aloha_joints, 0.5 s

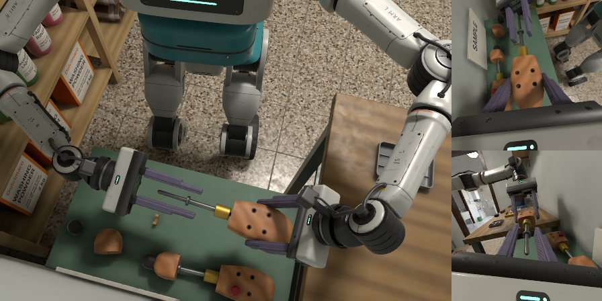R joints 51 40 -68 96 -29 29 -72, 501 45 145, 19 98 -3, 92 -19 -34, 39. L joints 98 45 -98 72 -49 80 -78, 529 181 143, -12 -57 -81, -98 20 0, 73. Torso joints 304. Base. Camera 689 103 907, -37 0 -93, -10 99 4
[1.704, 0.783, -1.712, 1.262, -0.864, 1.401, -1.364, 0.57, 0.887, 0.703, -1.191, 1.670, -0.499, 0.501, -1.259, 0.30, 0.304, 0.000, 0.000, 0.000]

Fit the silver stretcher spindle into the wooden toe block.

[1.707, 0.781, -1.711, 1.254, -0.861, 1.410, -1.365, 0.49, 0.700, 0.632, -0.947, 1.678, -0.788, 0.569, -2.072, 0.30, 0.305, 0.000, 0.000, 0.000]
